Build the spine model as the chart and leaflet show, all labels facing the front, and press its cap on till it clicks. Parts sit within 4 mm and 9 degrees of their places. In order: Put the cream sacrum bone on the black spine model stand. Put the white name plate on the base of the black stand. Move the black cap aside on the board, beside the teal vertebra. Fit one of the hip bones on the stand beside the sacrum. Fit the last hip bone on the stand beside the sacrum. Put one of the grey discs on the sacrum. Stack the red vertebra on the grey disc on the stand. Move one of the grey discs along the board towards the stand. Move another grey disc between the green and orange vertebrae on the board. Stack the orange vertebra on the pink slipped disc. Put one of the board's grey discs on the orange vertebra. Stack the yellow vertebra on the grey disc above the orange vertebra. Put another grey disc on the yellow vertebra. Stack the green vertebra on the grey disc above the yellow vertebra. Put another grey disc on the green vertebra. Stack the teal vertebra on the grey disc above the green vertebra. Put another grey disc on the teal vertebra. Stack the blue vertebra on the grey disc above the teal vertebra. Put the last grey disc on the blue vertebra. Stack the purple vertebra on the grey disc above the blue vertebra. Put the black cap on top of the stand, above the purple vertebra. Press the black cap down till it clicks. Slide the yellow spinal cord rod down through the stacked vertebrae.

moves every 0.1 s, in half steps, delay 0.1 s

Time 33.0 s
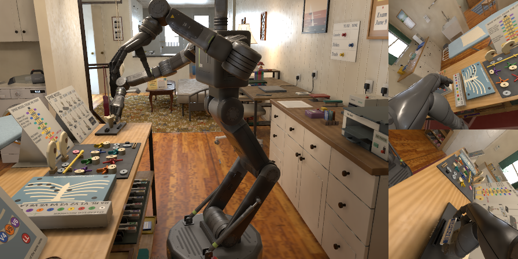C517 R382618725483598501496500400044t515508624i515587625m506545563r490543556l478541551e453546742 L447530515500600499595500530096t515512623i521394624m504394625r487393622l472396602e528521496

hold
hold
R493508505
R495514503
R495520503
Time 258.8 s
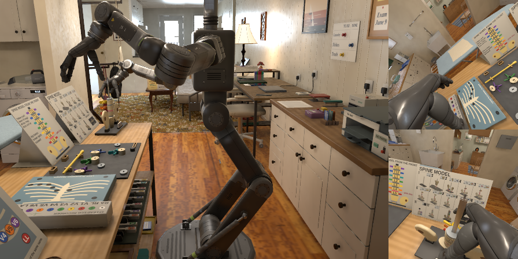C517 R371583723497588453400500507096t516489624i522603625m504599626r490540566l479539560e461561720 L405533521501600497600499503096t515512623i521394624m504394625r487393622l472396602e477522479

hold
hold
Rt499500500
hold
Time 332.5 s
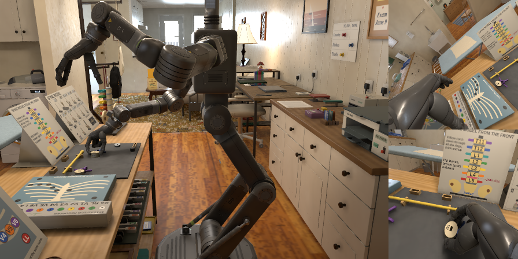C517 R380630605494588453401500514037t515520625i524572625m506572625r490540565l479539559e464584674 L406534509501600496600499503096t515512623i521394624m504394625r487393622l472396602e478522467

R495490503t502525493i498488497m500488496r500500497
R495466511502494499500t502526493i498486497m499486496r500500497l501501498e510492542
R494442519502486499500t502525493i498486497l501501498
R491422533502474499500r500500497l500501498
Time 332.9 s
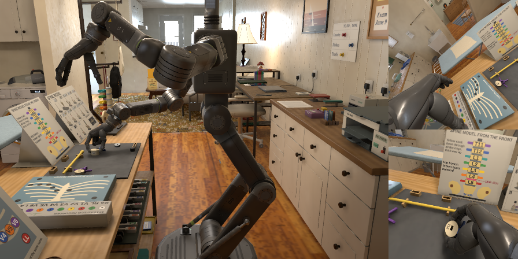C517 R380624607495589454401500511035t515522624i524571625m506571625r490540562l479540556e462581679 L406534509501600496600499503096t515512623i521394624m504394625r487393622l472396602e478522467

R490412546502460499500r500501497l500500498
R489404554502452499500
R490404556502448499500r500501497l500501498
R490404556502444499500
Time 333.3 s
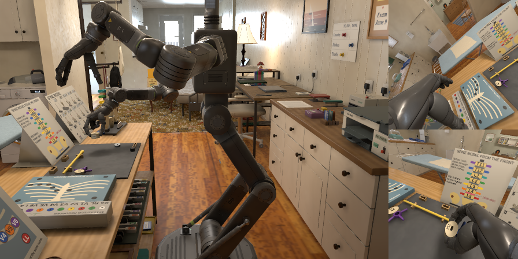C517 R380604616508589456402500483034t515522624i524570625m505571625r490541559l479540553e454568694 L406534509501600496600499503096t515512623i521394624m504394625r487393622l472396602e478522467

R488402557502442499500
R487400558503442501500r500501499l500501498
R486400556503442501500
R487400555503442501500
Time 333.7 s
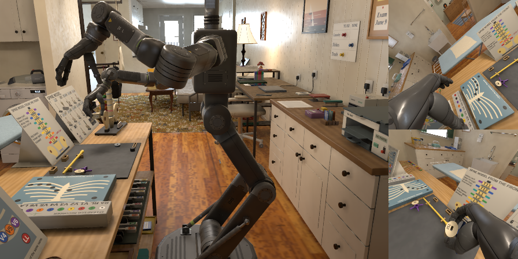C517 R379582628524591465417500444034t516522624i524570625m505571625r490541557l478542551e446554698 L406534509501600496600499503096t515512623i521394624m504394625r487393622l472396602e478522467

R487398555501442502500t501526493r500502499
R486400556501446502500
R483402556501450502500
R483412549501456502500
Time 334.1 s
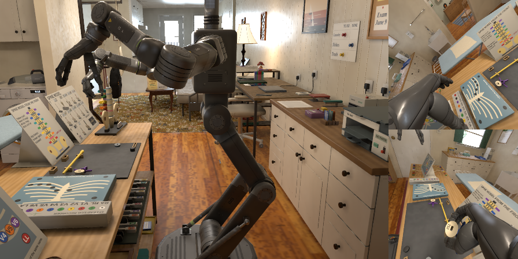C517 R379558641535591480450500414034t515522624i524570625m505571625r490543556l478542550e436539694 L406534509501600496600499503096t515512623i521394624m504394625r487393622l472396602e478522467

R482430541500466500500
R484452533500478500500
R485468525500488500500
R486484515499494498500
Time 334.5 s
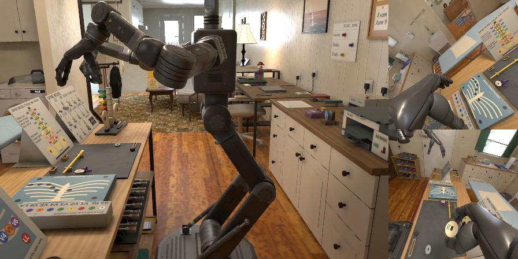C517 R378546648537592486466500406034t515522624i524570625m505571625r490543556l478542550e431529690 L406534509501600496600499503096t515512623i521394624m504394625r487393622l472396602e478522467

R486494507499496498500
hold
hold
hold
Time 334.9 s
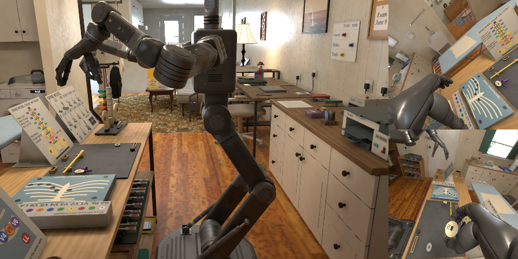C517 R378545649538592487468500405034t515522624i524570625m505571625r490543556l478542550e430528689 L406534509501600496600499503096t515512623i521394624m504394625r487393622l472396602e478522467

B500498501
B499491503
B498482506
R486504512 B496474510
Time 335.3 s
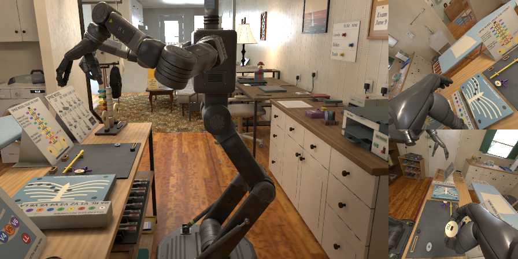C517 R378545651538592488469500405034t515522624i524570625m505571625r490543556l478542550e429528692 L408535512501600497600499505096t515512623i521394624m504394625r487393622l472396602e480522471

B495465513
B495457516
B494451518
B493445520
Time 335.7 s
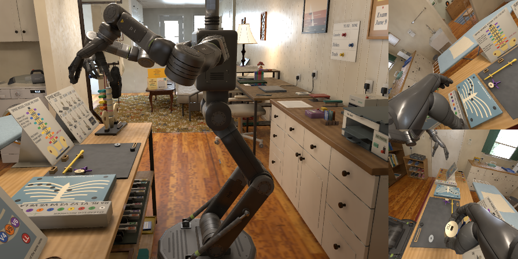C517 R378545663538592489474500404034t515522624i524570625m505571625r490543556l478542550e427528707 L413534525501600496600499509096t515512623i521394624m504394625r487393622l472396602e487522488

B493440522
B493437523
B492436524
R490500500500500500500 B492434524
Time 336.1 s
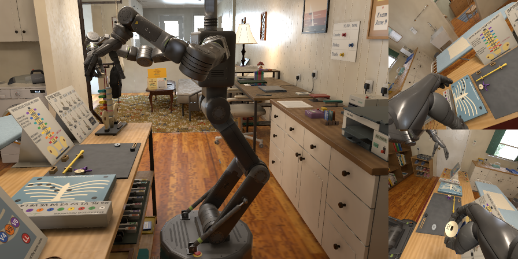C517 R371547687541591492481500402034t515522624i524570625m505571625r490543556l478542550e422528728 L418534552503600496599498517096t515512623i521394624m504394625r487393622l472396602e498522513

R511486480 B493435523
B493439523
R513494484t500526493m501487496 B493442522
R502502492 B493446520
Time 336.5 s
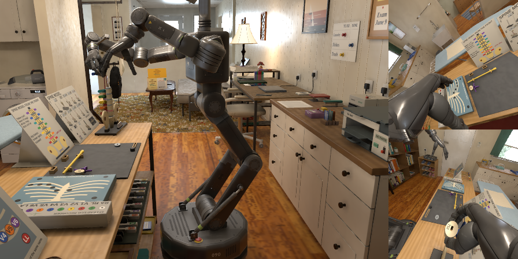C517 R372544701539592495488500401034t515522624i524570625m506571625r490543556l478542550e415529751 L428534570502600497597499524096t515512623i521394624m504394625r487393622l472396602e512520540

R492508503 B494452517
B495458515
B496466513
B497475510
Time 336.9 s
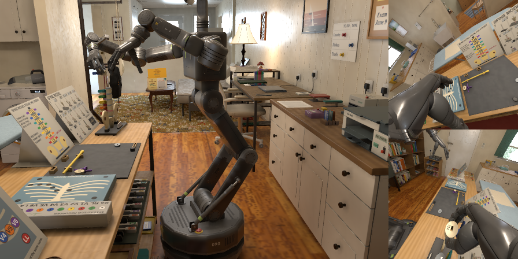C517 R368545714540592497492500400034t514521624i524570625m506571625r490543556l478542550e410529766 L429534585502600496596499528096t515512623i521394624m504394625r487393622l472396602e516520559

B498484506
B499493503
Rt503526493m500487495
R495504496
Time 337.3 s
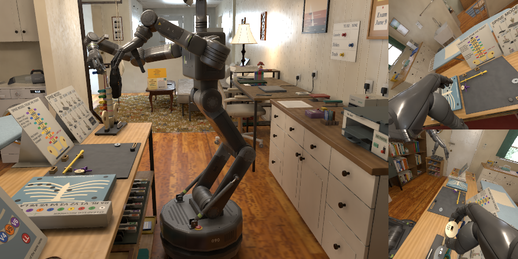C517 R368545715540592497493500400034t514521624i524570625m507571625r490543556l478542550e408529769 L430534586502600497596499529096t515512623i521394624m504394625r487393622l472396602e517520564

hold
hold
hold
hold
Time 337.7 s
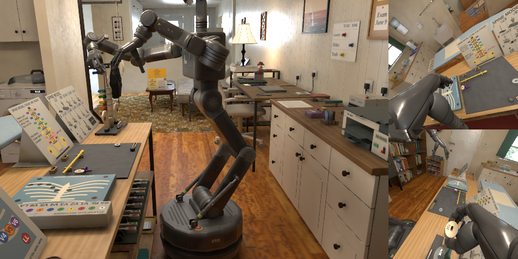C517 R368545715540592497493500400034t514521624i524570625m507571625r490543556l478542550e408530770 L430534587502600497596499529096t515512623i521394624m504394625r487393622l472396602e516520563

hold
hold
R497502495 L498504494
R496502498
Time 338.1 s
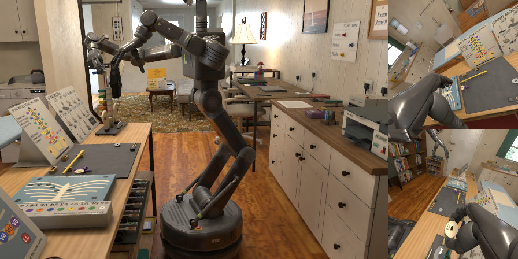C517 R368545715540592497493500400034t514521624i524570625m507571625r490543556l478542550e408530770 L430534586502600497596499529096t515512623i521394624m504394625r487393622l472396602e517520563

Rt503526493
hold
hold
R496502501
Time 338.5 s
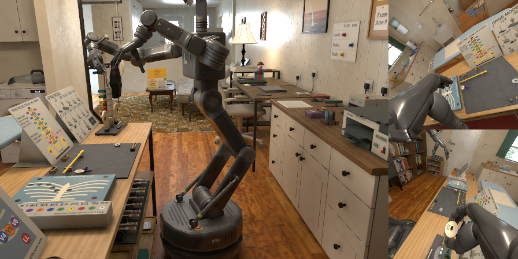C517 R368545715540592497493500400034t515521624i524570625m507571625r490543556l478542550e408530770 L430534587502600497596499529096t515512623i521394624m504394625r487393622l472396602e517520563

R498504508
R502506528500498500500
R504508541
R503506539500498500500
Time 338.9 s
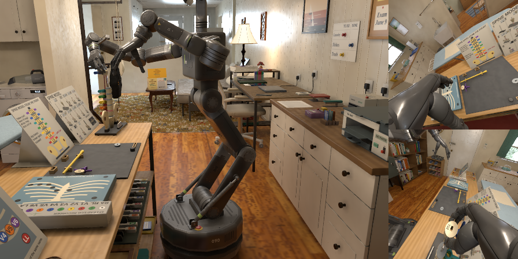C517 R369546722540592498494500400034t515521624i524570625m507571625r490543556l478542550e410531774 L430534586502600497596499529096t515512623i521394624m504394625r487393622l472396602e517520563

R501506529500498500500
R500504514
R498504504
R496508498
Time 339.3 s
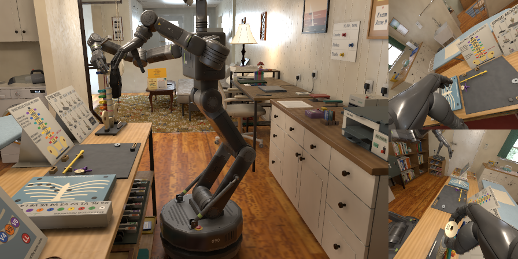C517 R370546725539592498495500400034t515521624i524570625m507571625r490543556l478542550e411532777 L430534586502600497596499529096t515512623i521394624m504394625r487393622l472396602e517520563

R496514498
R496524498
R496530498
R495524496
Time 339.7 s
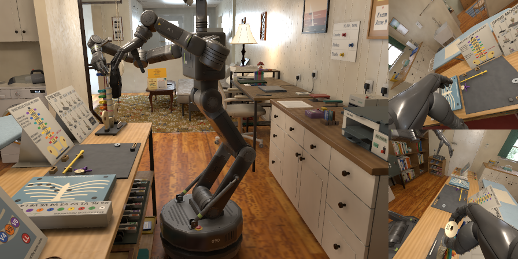C517 R370551725540592498495500400034t515521624i524570625m507571625r490543556l478542550e412534778 L430534586502600497596499529096t515512623i521394624m504394625r487393622l472396602e517520563

R495514496t503527493
hold
hold
hold
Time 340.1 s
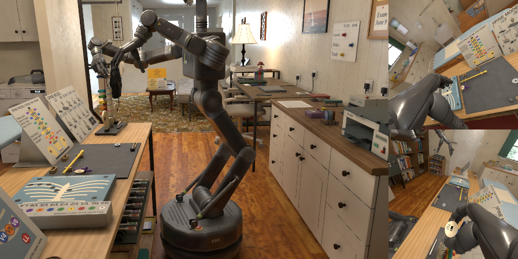C517 R370552725540592498495500400034t516521625i524570625m507571625r490543556l478542550e412534778 L430534586502600497596499529096t515512623i521394624m504394625r487393622l472396602e517520563

hold
hold
R494502495
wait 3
R494508495
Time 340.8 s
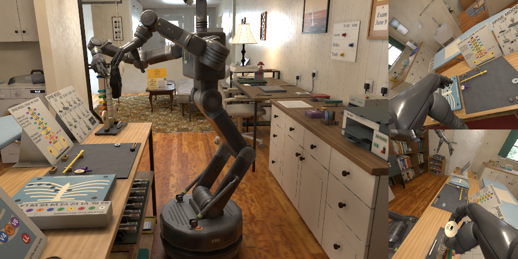C517 R370552725540592498495500400034t516521625i524570625m507571625r490543556l478542550e412534777 L430534586502600497596499529096t515512623i521394624m504394625r487393622l472396602e517520563

R494516495
R494536495
R494554495
R494556495
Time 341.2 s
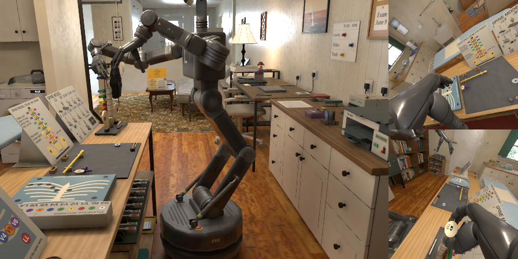C517 R370558725540592498495500400034t517521625i524570625m507570625r490543556l478542550e412537777 L430534587502600497596499529096t515512623i521394624m504394625r487393622l472396602e516520563

R494544495
R495528496t500527492m499489496
R495516496
hold
